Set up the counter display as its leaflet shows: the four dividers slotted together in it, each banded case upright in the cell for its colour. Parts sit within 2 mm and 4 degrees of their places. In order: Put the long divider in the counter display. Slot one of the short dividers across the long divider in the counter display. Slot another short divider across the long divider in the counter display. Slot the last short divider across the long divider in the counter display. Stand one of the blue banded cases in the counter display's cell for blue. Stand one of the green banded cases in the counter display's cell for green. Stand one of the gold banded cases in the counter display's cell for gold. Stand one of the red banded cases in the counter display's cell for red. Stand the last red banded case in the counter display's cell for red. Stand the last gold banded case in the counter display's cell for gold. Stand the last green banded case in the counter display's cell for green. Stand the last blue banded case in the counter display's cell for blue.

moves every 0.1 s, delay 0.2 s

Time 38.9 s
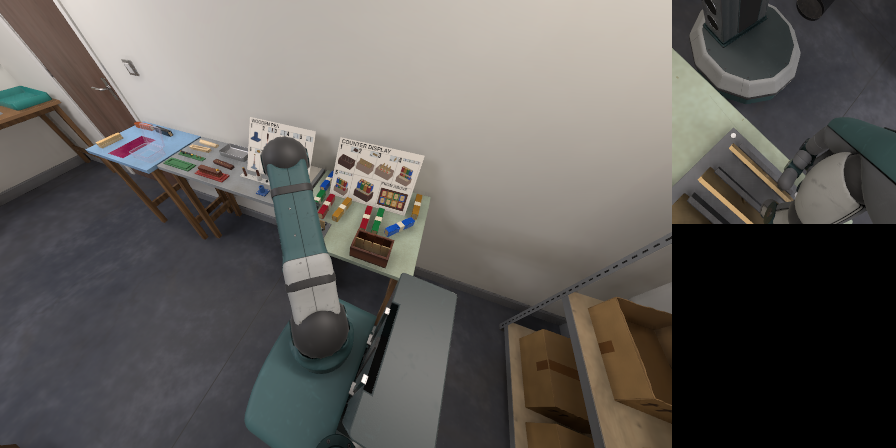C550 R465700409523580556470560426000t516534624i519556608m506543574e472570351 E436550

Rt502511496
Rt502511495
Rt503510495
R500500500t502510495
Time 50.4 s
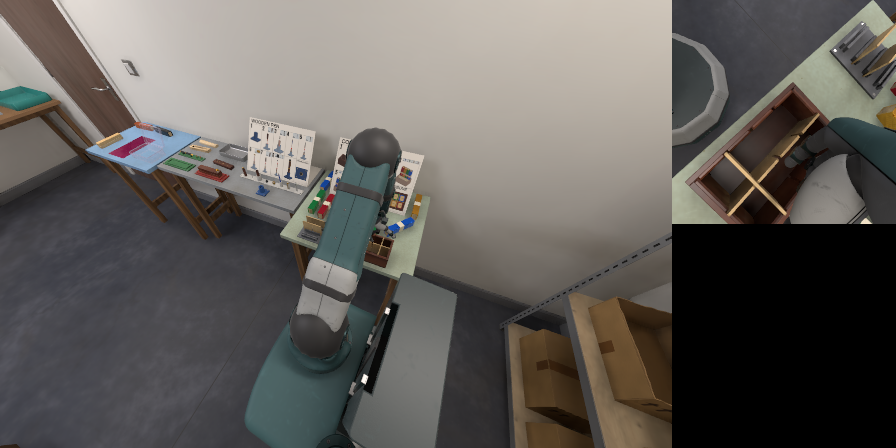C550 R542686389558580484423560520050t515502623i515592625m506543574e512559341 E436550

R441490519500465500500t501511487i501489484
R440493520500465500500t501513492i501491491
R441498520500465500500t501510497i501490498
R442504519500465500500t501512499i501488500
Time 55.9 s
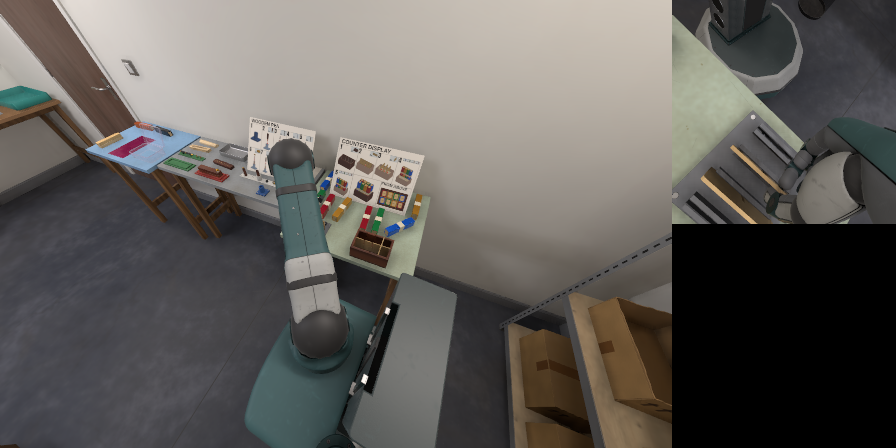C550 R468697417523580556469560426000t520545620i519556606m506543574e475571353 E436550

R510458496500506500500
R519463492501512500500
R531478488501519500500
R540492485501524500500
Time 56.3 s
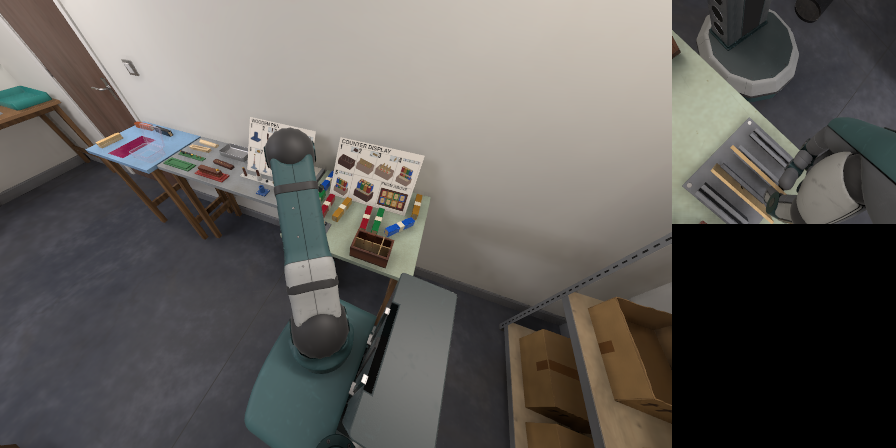C550 R470682416525580555467561428000t520545620i519556607m506543574e477562347 E436550

R544500483501526500500
R544500483501527501500
R543500484501527501500
R542499484501527501500
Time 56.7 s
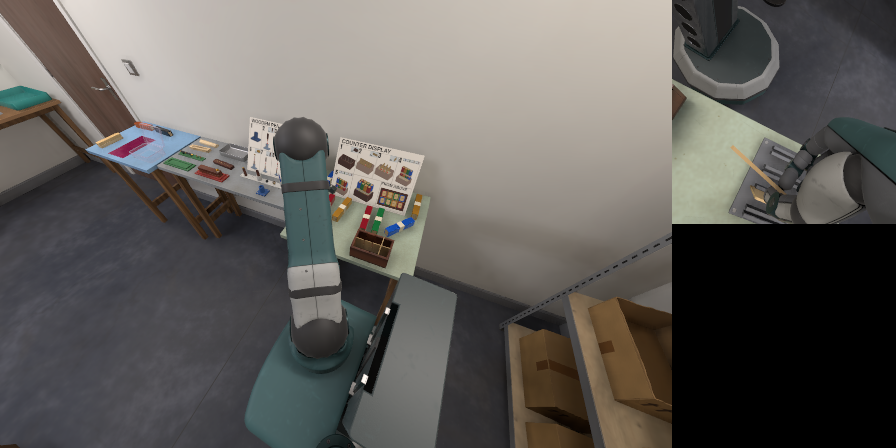C550 R486676410540579547446561442000t520545620i519556607m506543574e484555342 E436550

R542500484501527501500
R542500485501527501500
R542500486501527501500
R542500485501527501500
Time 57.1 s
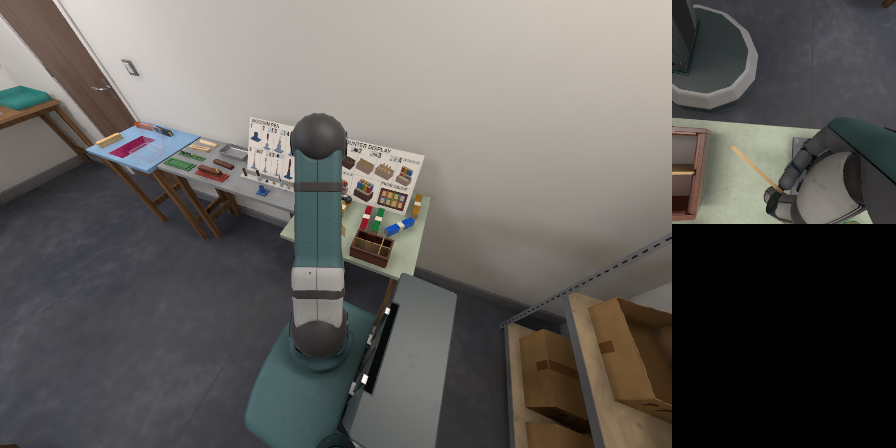C550 R506676402556579527426562472000t520545620i519556607m506543574e495552339 E436550

R542500485501527501500
R541499486502527501500
R540499486502526501500
R539500487501525501500
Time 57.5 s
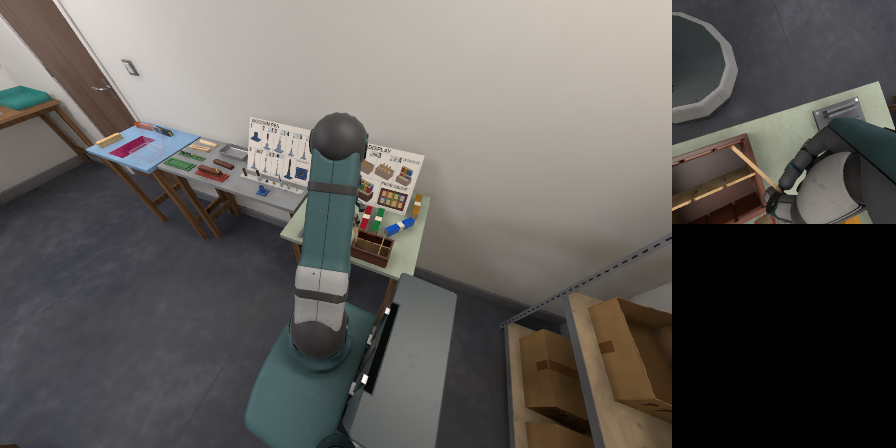C550 R522676396561579507421561500000t520545620i519556607m506543574e501552337 E436550

R532503489501520501500
R522505493501514500500
R511504496501507500500
R504502498500503500500
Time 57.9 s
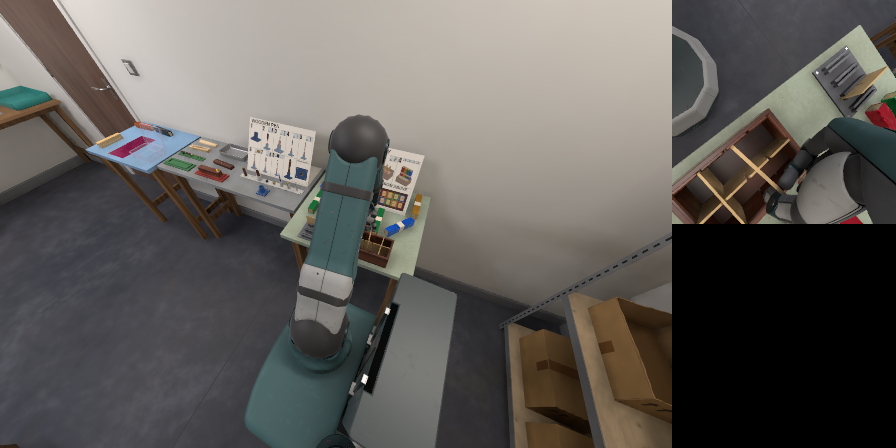C550 R538677389559580486426560530000t520545620i519556607m506543574e510552335 E436550

hold
hold
R500503501500501500500
R500506502
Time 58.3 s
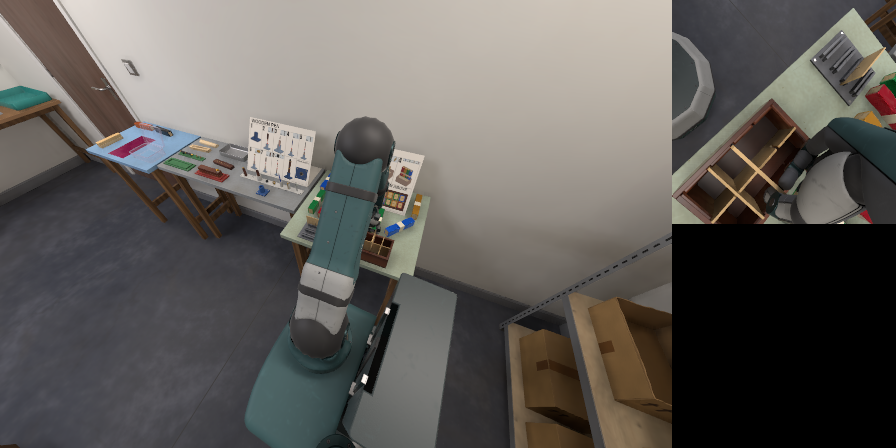C550 R540678388558580484427560534000t520545620i519556607m506543574e511553335 E436550

R500506502500501500500
hold
hold
hold
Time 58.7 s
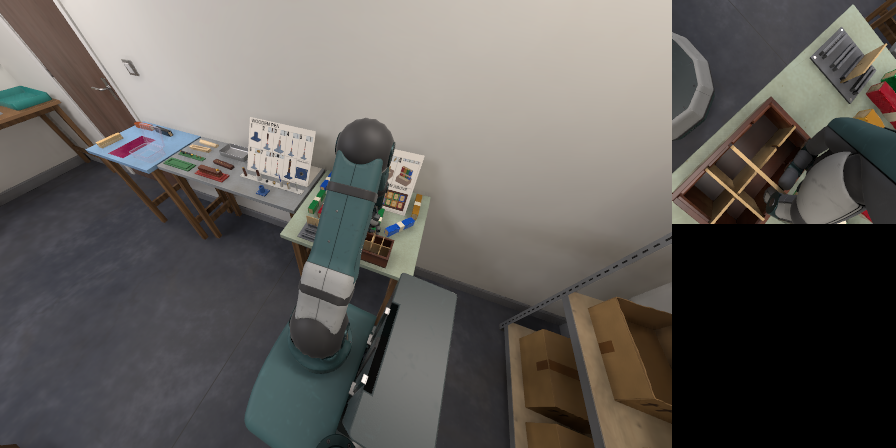C550 R540680389558580483428560535000t520545620i519556607m506543574e511554337 E436550

R499502499
R499504498
R499505498
R500506499
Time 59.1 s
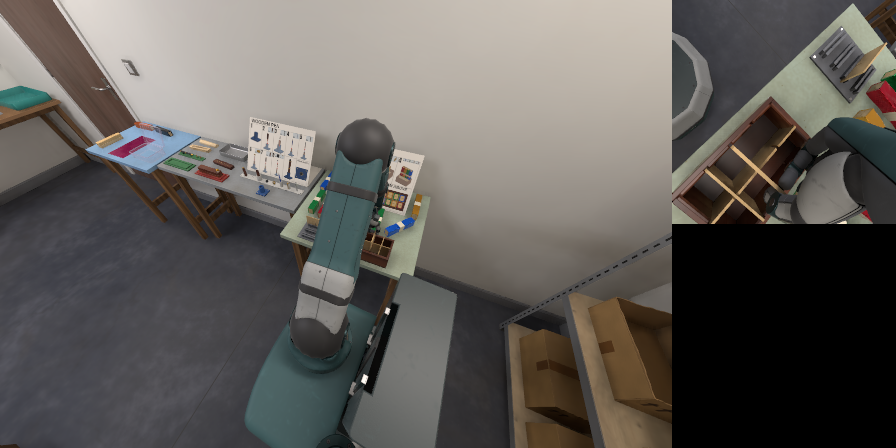C550 R540680389558580483428560535000t520545620i519556607m506543574e511554337 E436550

R500506500
R500506500
R500504499
R499502498
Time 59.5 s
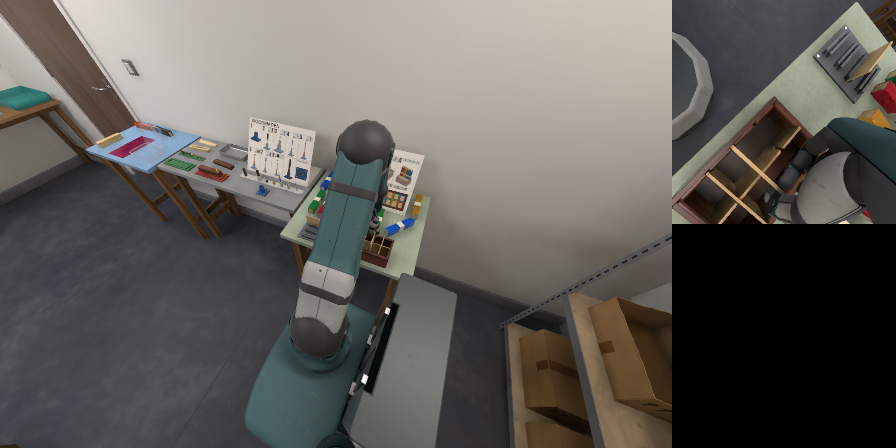C550 R540682388558580483428560535000t520545620i519556607m506543574e512555338 E436550

R499502498
R500503499
R500504500
R500504500
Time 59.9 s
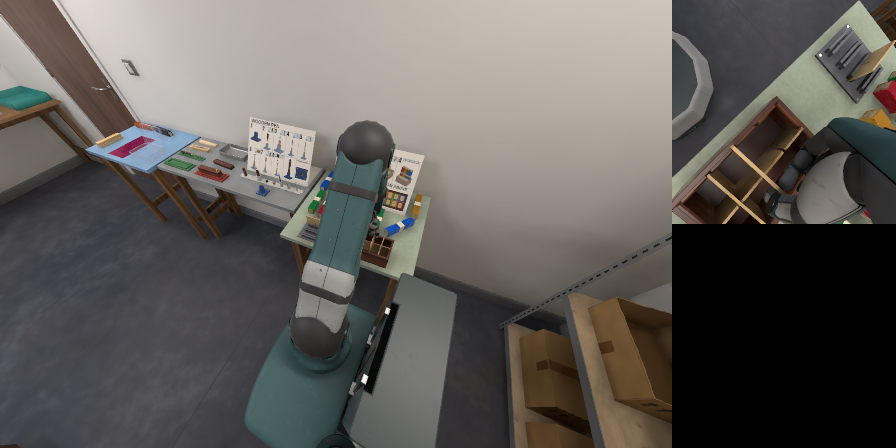C550 R539684388558580483428560535000t520545620i519556607m506543574e512555338 E436550

R500503500
R500503500
hold
hold
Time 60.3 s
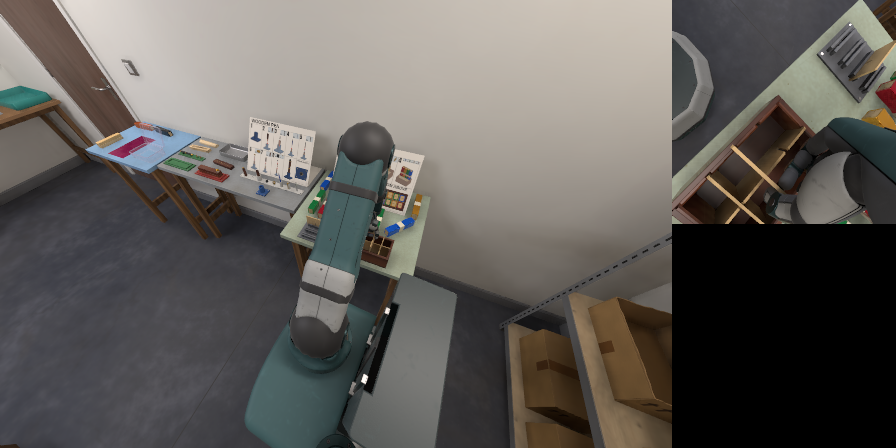C550 R540685388558580483428560535000t520545620i519556607m506543574e512556339 E436550

hold
hold
R500501500499500500500
R500501501498500501500
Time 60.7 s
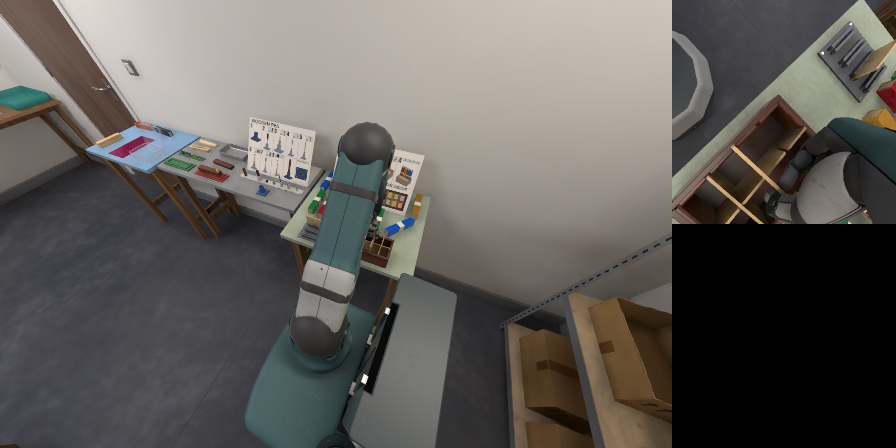C550 R540686388558580483428560535000t520546620i519556607m506543574e512557339 E436550

R500501501
R501501501498500501500
R501502501
R501502502498500501500
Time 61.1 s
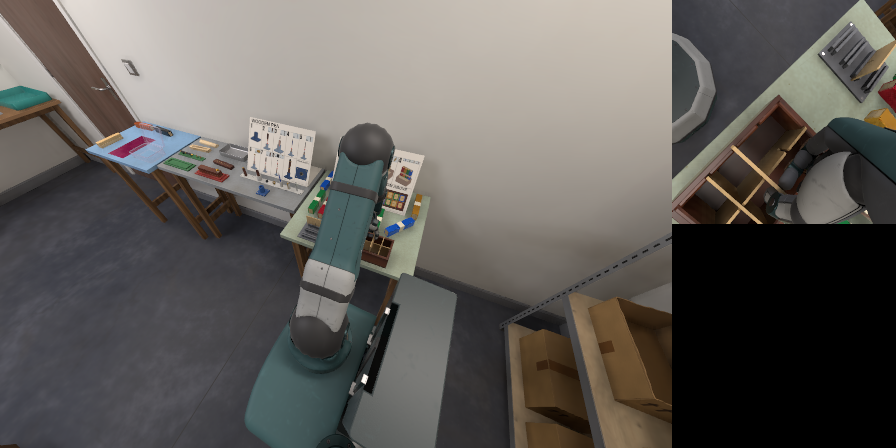C550 R540686388557580481427560533000t520546620i519556607m506543574e513558340 E436550

R500502502
R500502502498500501500
R501502502
R501503502499501501500
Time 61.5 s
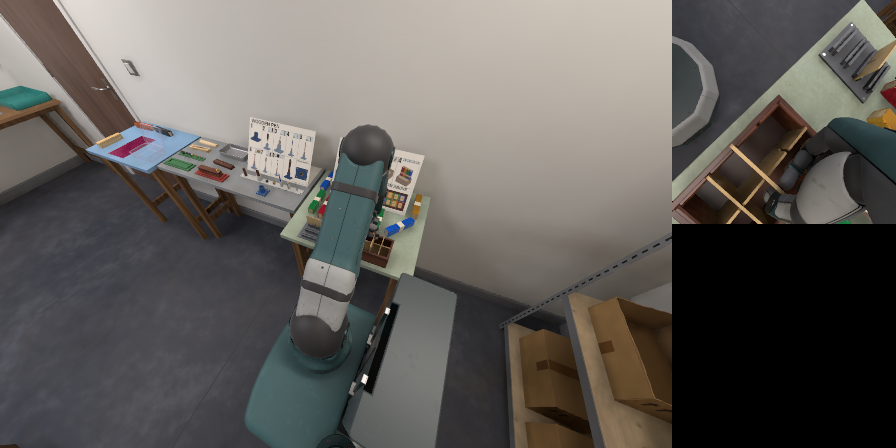C550 R540687389556580479427560532000t520545620i519555606m506543574e513559342 E436550

R501503502499501501500
R501503502498500501500
R501503502
R501505502498500501500
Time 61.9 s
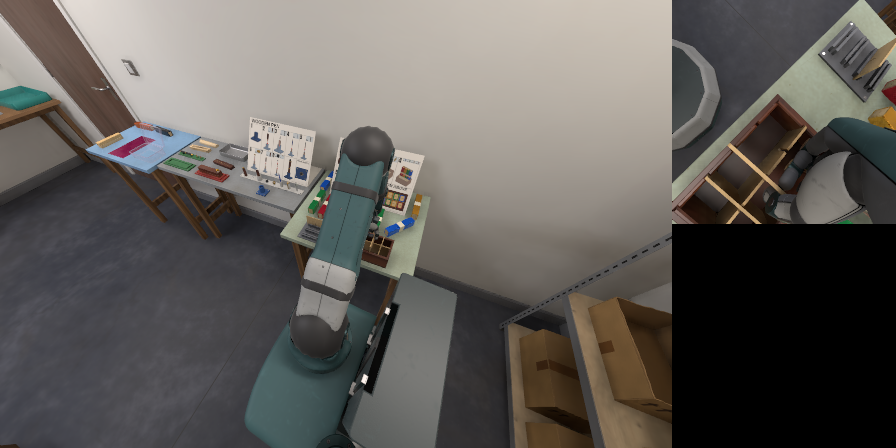C550 R540687389556580477426560531000t521545620i519555606m506543574e513560342 E436550

R501510501
R500516501
R500520500
R500521500t505510496
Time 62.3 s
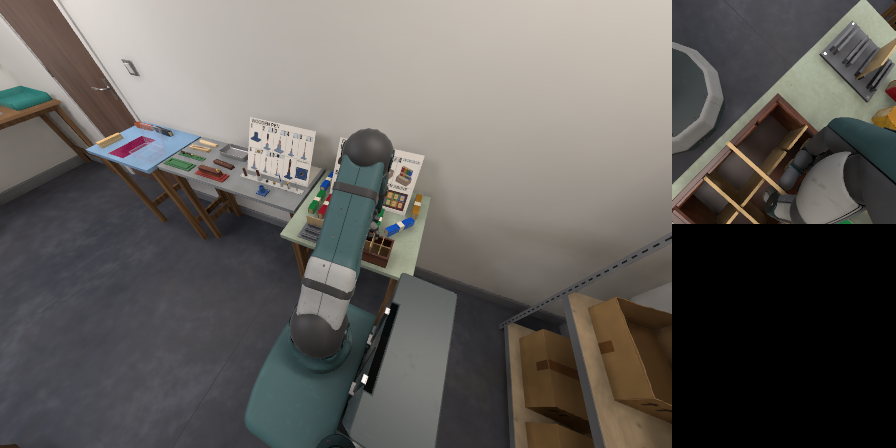C550 R540689390555580475426560529000t521545620i519555606m506543574e514562344 E436550

R500521500
R499519500t505511496
R499516499t504507498i500497501
Ri500497500
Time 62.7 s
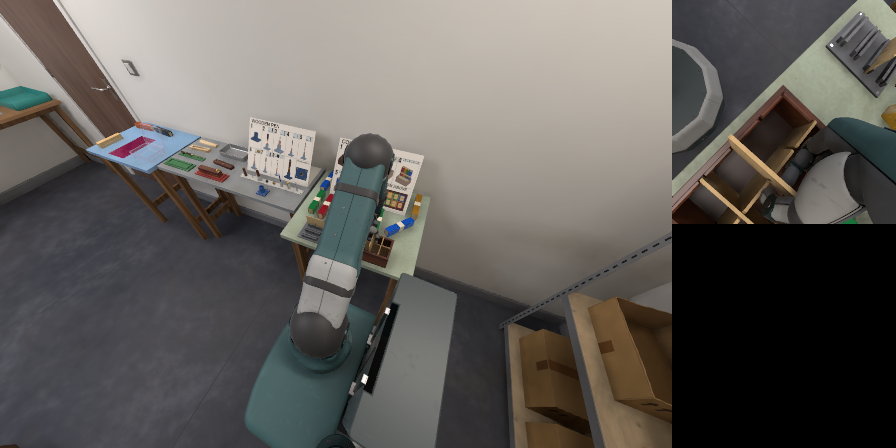C550 R540694390555580475426560530000t523542620i519558606m506543574e515566347 E436550

Rt504508498
R498508499
Rt497497501i500499500
Rt496496501
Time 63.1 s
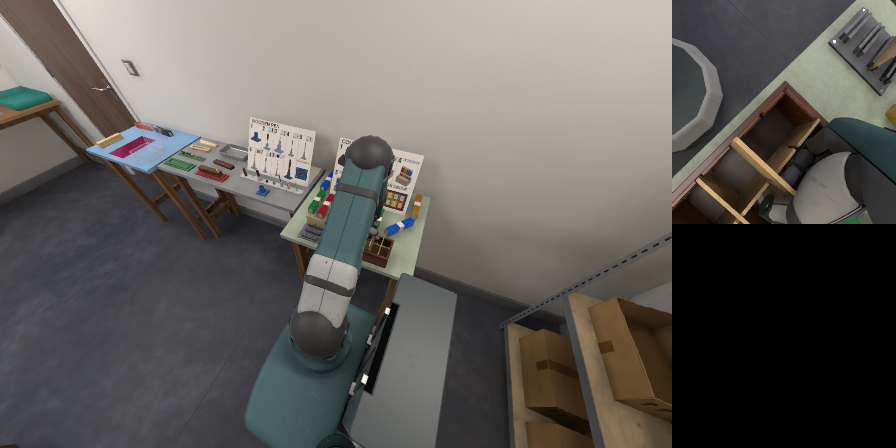C550 R540696390555580475426560530000t525540621i518558607m506543574e515567348 E436550

Rt496496501
Rt498501500i500501500
Rt503503499
Rt505504499
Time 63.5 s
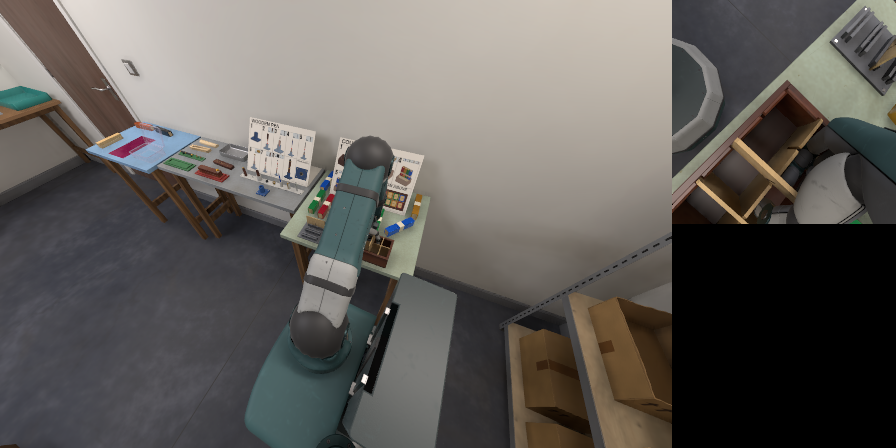C550 R540697390555580475426560530004t521531622i519558607m506543574e515568348 E436550

Rt503503499i500499500
Rt502503500i500499500
Rt501503500
Rt501502500
hold
Rt500503499
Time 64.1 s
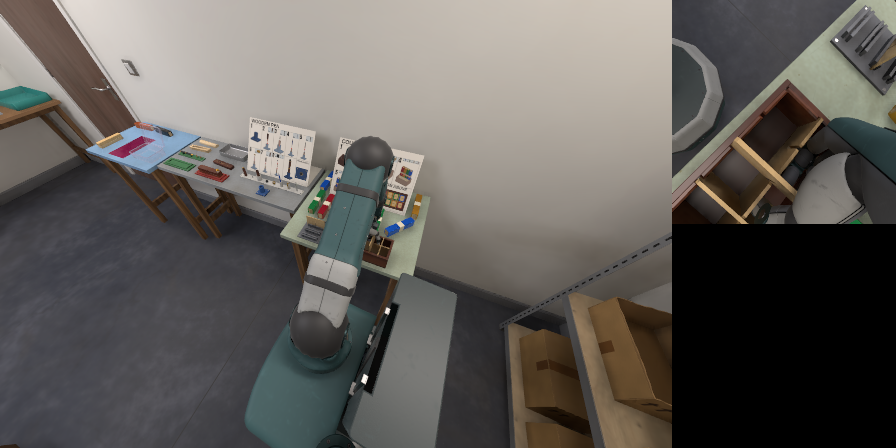C550 R540698390555580475426560530006t524530623i519558607m506543574e516568348 E436550

hold
R498501500t499504499
R498492500t500504500i500501500
R498482500
R498477500t501502500
R500479499
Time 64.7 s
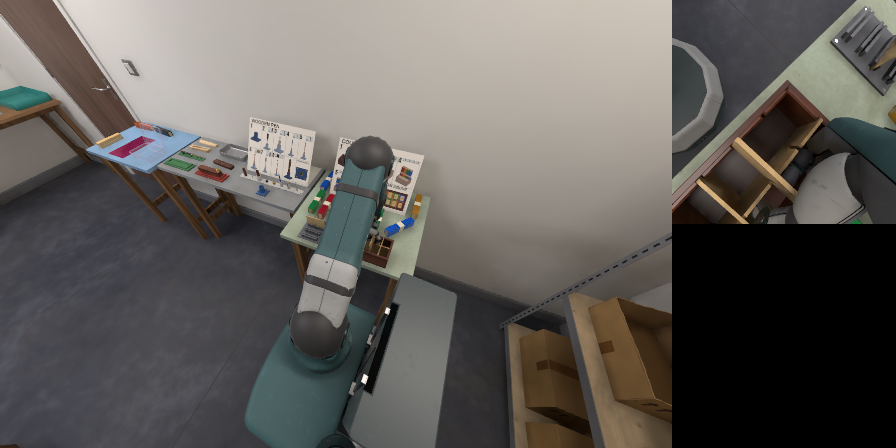C550 R540696389555580475426560529004t523532622i519559607m506543574e515565346 E436550

R500487500500500500500
hold
hold
hold
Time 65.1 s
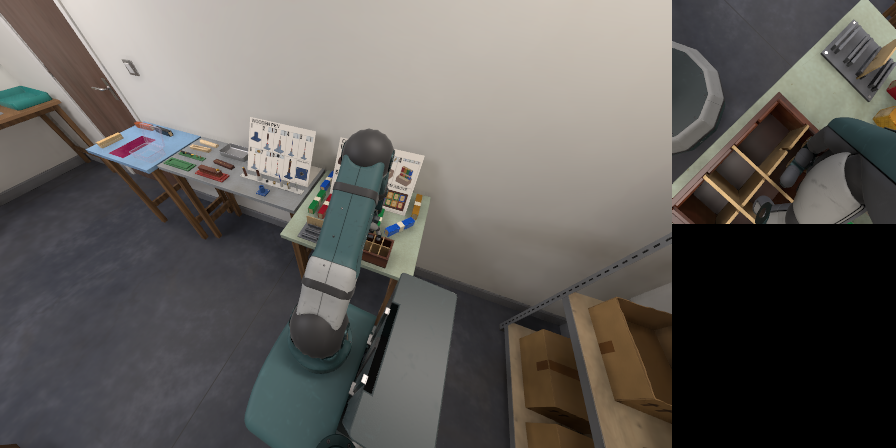C550 R540688389555580475426560530003t523533622i519559607m506543574e514562344 E436550

Ri500500501
Rt498489503i498508510
Rt495475505i496529519
Rt495460502i496541515
Rt495468499i499536505
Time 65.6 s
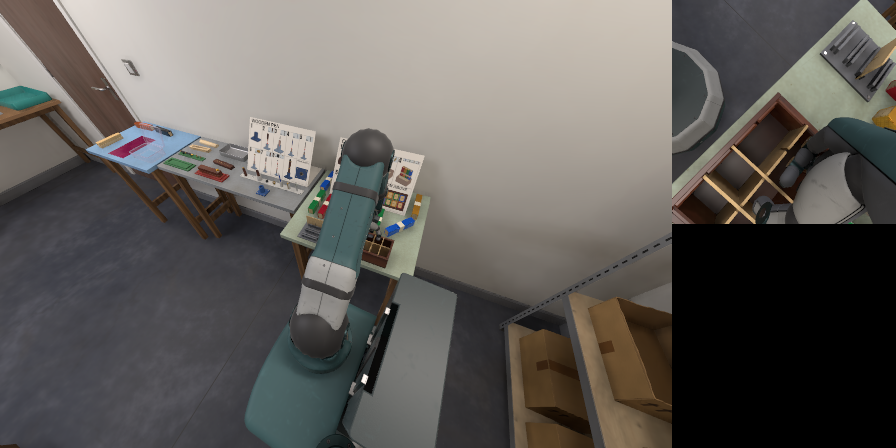C550 R540689389555580475426560529011t522528624i517564613m506543574e514562344 E436550

Rt496478496
Rt497490497
hold
hold
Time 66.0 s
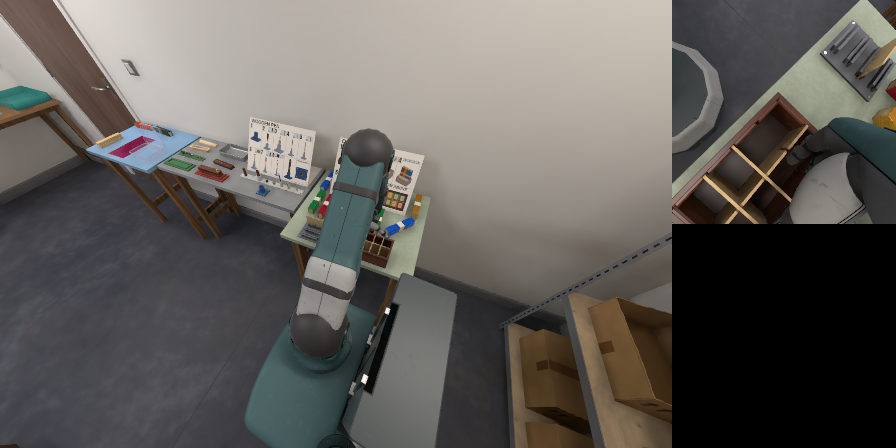C550 R540689389555580475426560529065t517493625i515604624m506543574e514562344 E436550

hold
R490498504500493500500t500514501i500485501
R479495509500485500500t500517500i500482498
R467492514501478500500t500515498i500484495
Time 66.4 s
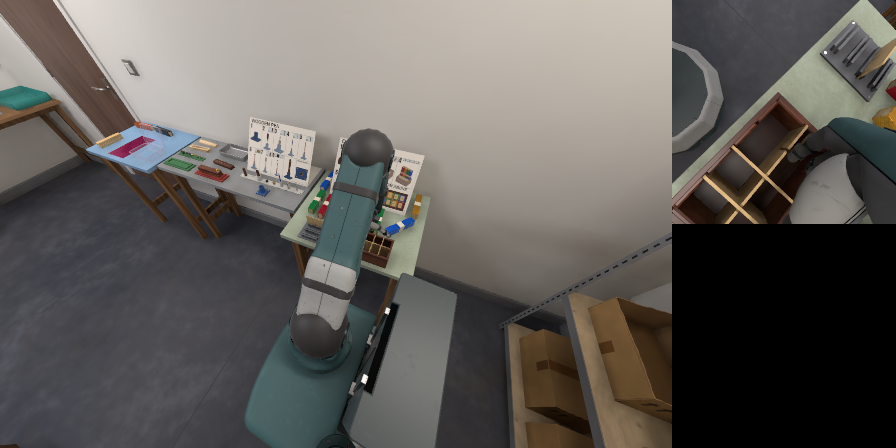C550 R540689389555580476426560529071t515488623i515605624m506543574e514562344 E436550

R460491517501472500500t500510492i501486483
R454490520500468500500t501512484i501489485
R451491521500466500500i501490490
R450493523501466500500t500511489i501490497
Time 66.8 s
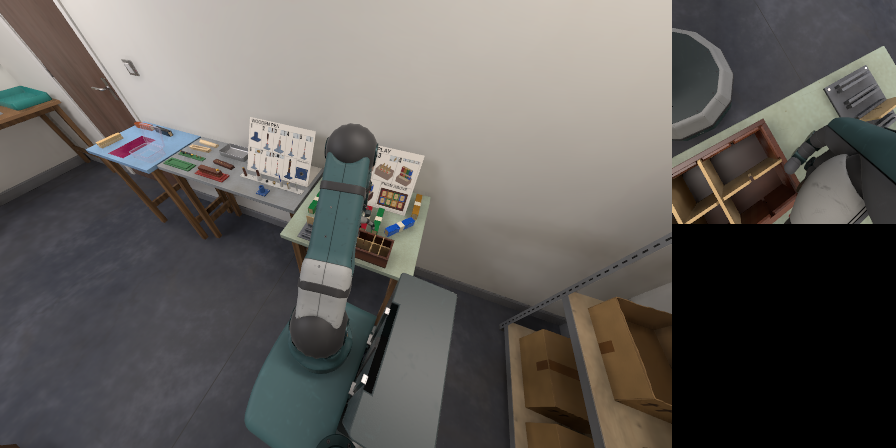C550 R526685396560580497420560502039t516508619i516580614m506543574e506560344 E436550

R451496523501466500500t500511496i501488500
R451501523500467500500t501510499i502488500
R451506523500467500500t501510500i501488500
R451510524501467500500i501495500
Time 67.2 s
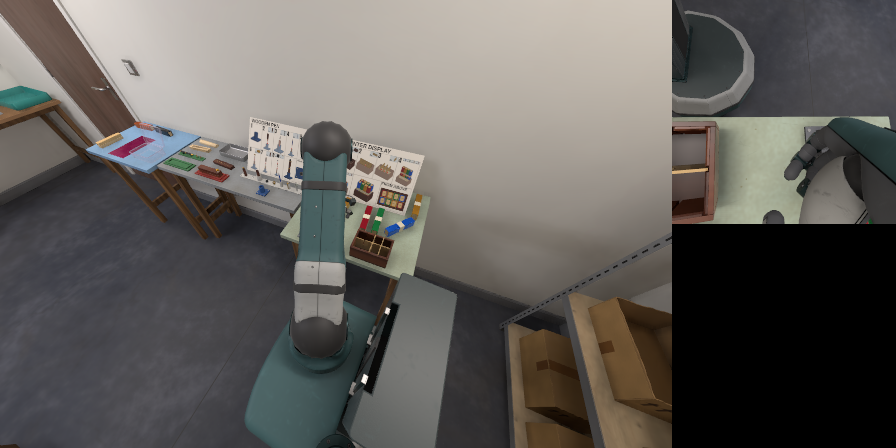C550 R502683408552580529430560460016t517523607i517565608m506543574e492560347 E436550

R451512524501468500500i500495500
R456512521501471500500t500506500
R462511519501475500500t500506500i500499500
R471508515501481500500t500502498i501494497m500500499
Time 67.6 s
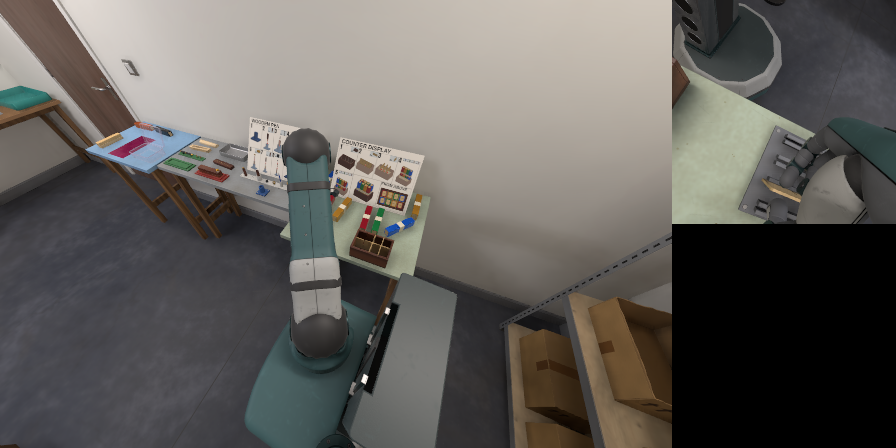C550 R484687418537580547452560436006t517530607i518559608m506543574e484565350 E436550

R480505510501487500500t500500499i500499500m499500500
R490502505t500502500
R497501501500498500500m500500501
Rt501504498i501496498m501500500
